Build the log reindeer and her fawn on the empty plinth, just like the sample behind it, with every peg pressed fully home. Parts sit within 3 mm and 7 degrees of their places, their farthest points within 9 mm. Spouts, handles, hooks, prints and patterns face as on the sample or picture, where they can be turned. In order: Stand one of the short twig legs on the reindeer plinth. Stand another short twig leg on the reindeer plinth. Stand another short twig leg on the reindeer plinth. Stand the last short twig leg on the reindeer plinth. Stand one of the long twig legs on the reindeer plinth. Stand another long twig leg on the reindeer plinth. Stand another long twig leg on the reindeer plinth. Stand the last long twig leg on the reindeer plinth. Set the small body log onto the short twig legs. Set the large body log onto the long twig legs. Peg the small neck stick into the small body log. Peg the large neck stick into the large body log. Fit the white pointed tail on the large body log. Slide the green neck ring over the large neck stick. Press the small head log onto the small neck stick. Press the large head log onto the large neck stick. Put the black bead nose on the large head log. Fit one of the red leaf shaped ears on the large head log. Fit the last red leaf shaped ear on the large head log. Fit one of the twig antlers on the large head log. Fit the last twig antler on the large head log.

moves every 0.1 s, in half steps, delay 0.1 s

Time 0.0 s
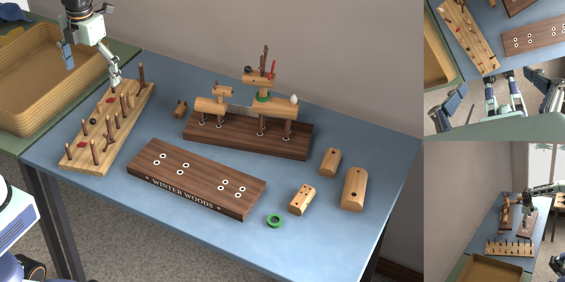C543 R415721553499600500586501449138e369622484

hold
B501499500
B503495500
B507490500
B511484500
B514479500
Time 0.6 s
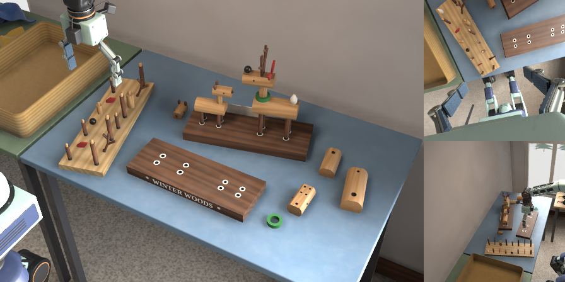C543 R417721553499600500586501449138e371622485

B516475500
B519472500
B522469500
B523467500
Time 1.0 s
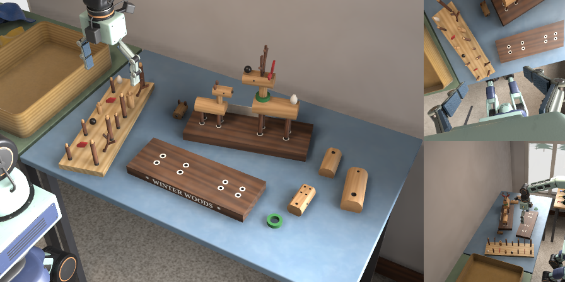C543 R429721553499600500586501449138e384621485

B524464500
B525463500
B525463501
B524465501
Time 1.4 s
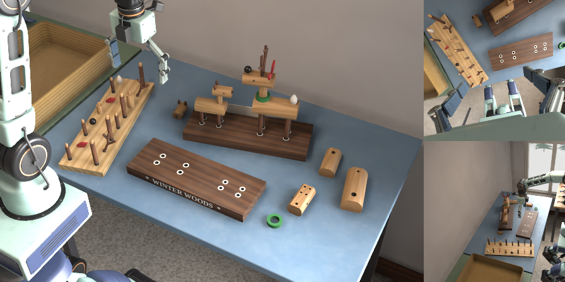C543 R448721555499600500586501449138e402622487

B524465500
B522467500
B521469500
B519473500
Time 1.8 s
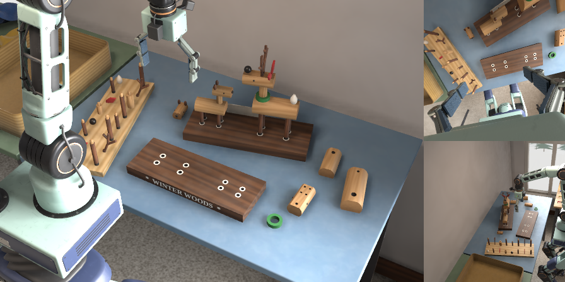C543 R466721556499600500586501449138e421622488

B516477500
B512481500
B509486500
B506491500
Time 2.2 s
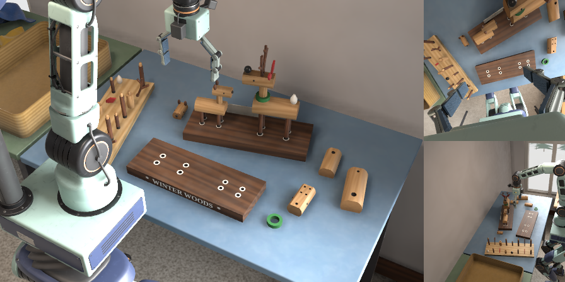C543 R479721557499600500586501449138e433622489

hold
hold
hold
hold
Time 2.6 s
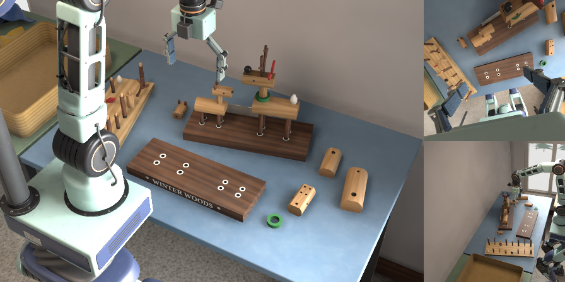C543 R482721557499600500586501449138e436622489

hold
R487494506
R470490514500500500460
R446502525500500500460
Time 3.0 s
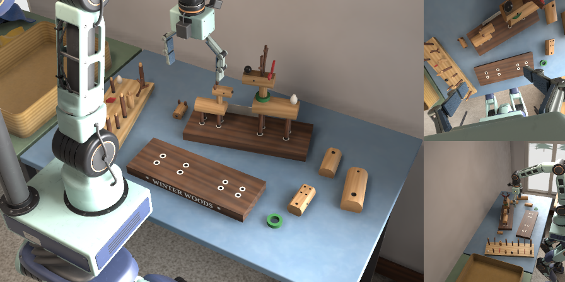C543 R481720557499600500586501449138e436621488

R430520531500500500460
R421534535500500500460
R420542536500500500460
R420546536500500500460
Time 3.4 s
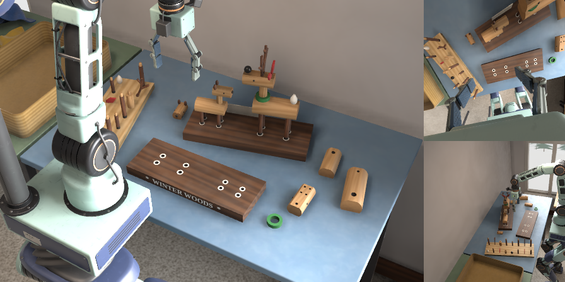C543 R467724563499600500586500449099e434621489

R420548536502500501460
R421550535502498501460
R421554535502498501472
R423554534
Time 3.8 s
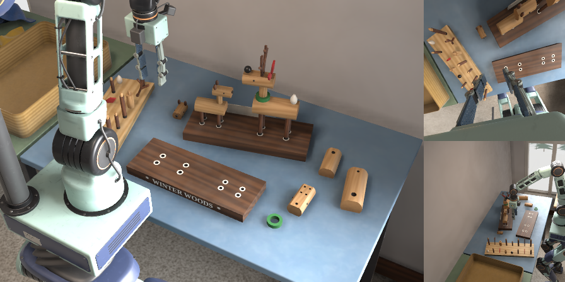C543 R449734571500600500586500449041e433623496

R425556532
R425558532
R429560533
R433560531
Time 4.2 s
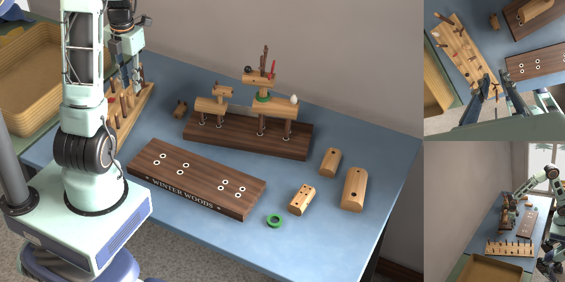C543 R433747578500600500586500450028e433626507

R439560528
R454554520501500503500
R474542512
R490522505
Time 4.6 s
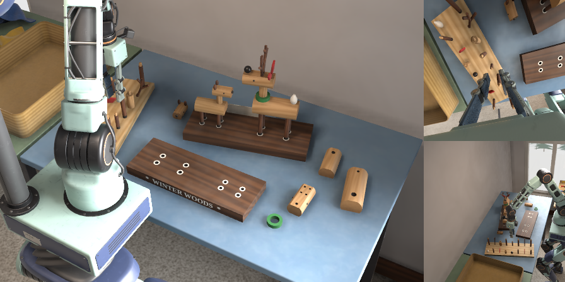C543 R420759584500600499586500449028e430632519

R497506501
hold
R501500498500500500500
R502502501
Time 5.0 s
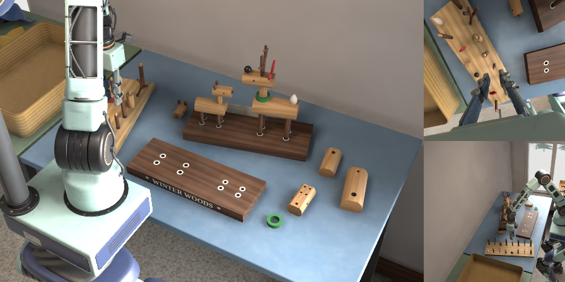C543 R418762584499600500586501449028e430633521

R502516501
R502534501
R502556501
R502568501
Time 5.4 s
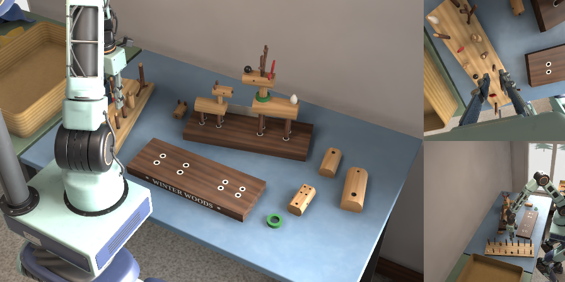C543 R419767584499600500586500449028e430635524

R502568501
R500558500
R498540499
R500526500
